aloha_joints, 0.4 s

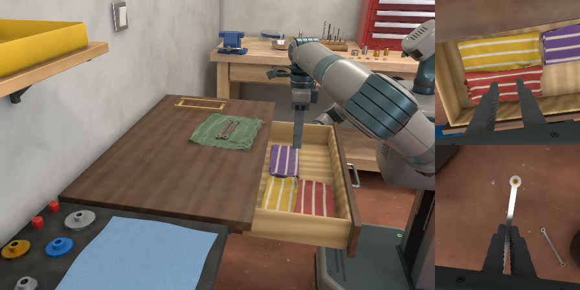R joints 34 57 -75 104 -125 60 -33, 437 -331 268, 2 12 -99, 99 -12 1, 9. L joints 135 47 -104 121 127 -94 70, 427 229 881, -3 2 -100, -1 -100 -2, 30. Torso joints 377. Base. Camera 461 1190 1333, 19 -88 -45, -98 -21 1
[2.358, 0.826, -1.812, 2.115, 2.218, -1.638, 1.230, 0.24, 0.589, 0.989, -1.306, 1.816, -2.181, 1.056, -0.584, 0.07, 0.377, 0.000, 0.000, 0.000]

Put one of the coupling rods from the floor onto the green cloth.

[2.358, 0.827, -1.812, 2.116, 2.218, -1.638, 1.230, 0.24, 0.647, 1.163, -1.250, 2.021, -2.099, 1.129, -0.575, 0.04, 0.377, 0.000, 0.000, 0.000]
